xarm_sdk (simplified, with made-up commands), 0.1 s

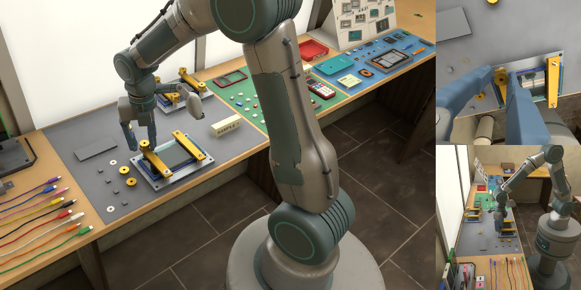R 490 -118 58, -5 -3 -100, -80 -60 6, 32. Base. Camera 22 474 760, 30 -67 -68, -88 -47 6
arm.set_servo_cartesian([490.2, -117.8, 58.4, 176.5, 0.3, -53.0])
arm.set_gripper_position(302)
base.move(0.0, 0.0, 0.0)

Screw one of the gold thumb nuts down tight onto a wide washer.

arm.set_servo_cartesian([494.2, -119.6, 59.3, 176.5, 0.1, -36.9])
arm.set_gripper_position(141)
